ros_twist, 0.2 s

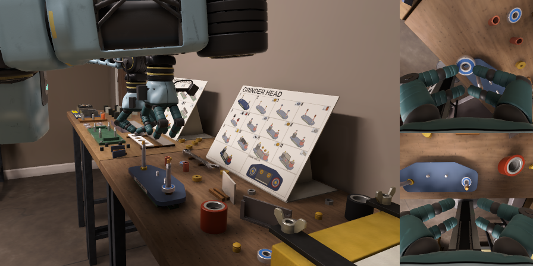R 355 -12 165, 1 0 -100, 0 -100 0, 31, tips 19 -24 109, 19 23 109, -19 23 109, -19 -23 109. L 374 237 119, 1 0 -100, 81 -59 0, 19, tips 19 17 109, 19 -19 110, -19 -10 106, -19 10 106. Base. Camera 110 -666 334, 46 86 -21, 89 -46 3

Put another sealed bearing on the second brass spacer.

right_twist: {linear: {x: 0.000, y: 0.000, z: 0.000}, angular: {x: 0.00, y: 0.00, z: 0.00}}
right_gripper: {position: 0.031}
right_thumb: {thumb_x: 0.000, thumb_y: 0.000, thumb_z: 0.000}
right_index: {index_x: 0.000, index_y: 0.000, index_z: 0.000}
right_middle: {middle_x: 0.000, middle_y: 0.000, middle_z: 0.000}
right_ring: {ring_x: 0.000, ring_y: 0.000, ring_z: 0.000}
left_twist: {linear: {x: -0.036, y: -0.178, z: 0.075}, angular: {x: -0.01, y: 0.03, z: -0.37}}
left_gripper: {position: 0.005}
left_thumb: {thumb_x: 0.000, thumb_y: 0.000, thumb_z: 0.000}
left_index: {index_x: 0.000, index_y: 0.000, index_z: 0.000}
left_middle: {middle_x: 0.000, middle_y: 0.000, middle_z: 0.000}
left_ring: {ring_x: 0.000, ring_y: 0.000, ring_z: 0.000}
cmd_vel: {linear: {x: 0.000, y: 0.000}, angular: {z: 0.00}}
